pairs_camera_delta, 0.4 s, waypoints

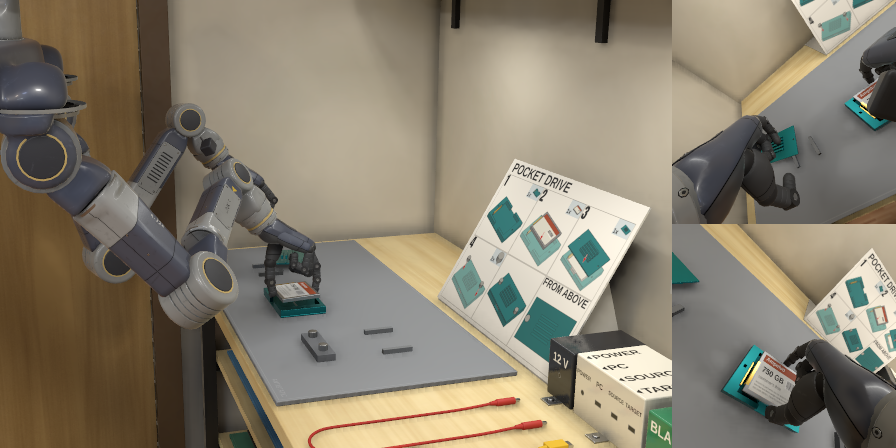R -76 116 1711, 4 98 19, 96 -10 28, 44, tips 15 6 125, 15 86 126, 7 45 63, -10 42 56, -22 42 51. L -182 -7 1881, 0 97 24, -96 7 -28, 30, tips 16 -15 107, 16 -78 108, 6 -44 74, -10 -40 66, -22 -39 60. Base. Camera 575, 0 -97 -25

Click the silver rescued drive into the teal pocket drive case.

R: position x=-3 y=+5 z=+2 rotation rx=-1.3 ry=+0.4 rz=-1.2 grip=-15 thumb thumb_x=+0 thumb_y=+13 thumb_z=+0 index index_x=+1 index_y=-13 index_z=+0 middle middle_x=+0 middle_y=+0 middle_z=+0 ring ring_x=+0 ring_y=-1 ring_z=+1 little little_x=+0 little_y=+0 little_z=+0 | L: position x=+0 y=+0 z=+0 grip=-1 thumb thumb_x=+0 thumb_y=+0 thumb_z=+0 index index_x=+0 index_y=+0 index_z=+0 middle middle_x=+0 middle_y=+0 middle_z=+0 ring ring_x=+1 ring_y=+0 ring_z=+0 | base forward=+0 left=+0 turn_left=+0.0
